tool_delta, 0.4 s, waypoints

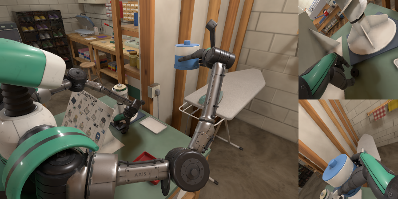R 172 215 725, -60 37 71, 76 1 64, 91, tips 15 -11 123, 20 95 126, 3 95 126, -13 93 122, -28 94 107. L -162 695 850, -3 100 -4, 85 1 -52, 25, tips 15 -19 125, 15 -74 125, 6 -44 74, -10 -40 66, -21 -39 60. Base. Camera 738, 0 50 87, 100 0 0

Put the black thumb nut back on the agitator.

R500500500500500500485t502535504i500480501m501488499r500496500l500501500 L505501525499495500499t500500500i500500500m500500500r500500500l500500500
